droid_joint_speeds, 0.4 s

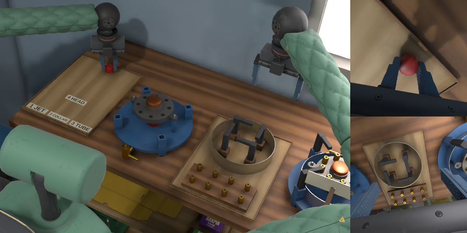R joints 131 52 -101 101 -61 106 -129, 678 -297 257, 0 0 -100, 0 -100 0, 110. L joints 123 53 -115 104 109 -87 78, 754 312 33, 0 0 -100, 53 -85 0, 30. Torso joints 328. Camera -453 -546 1188, 65 32 -69, 47 -88 4

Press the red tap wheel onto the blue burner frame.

[0.00, 0.00, 0.00, 0.00, 0.00, 0.00, 0.00, 0.00, 0.16, -0.03, 0.06, 0.24, 0.15, -0.07, 0.26, 1.00, -0.002]
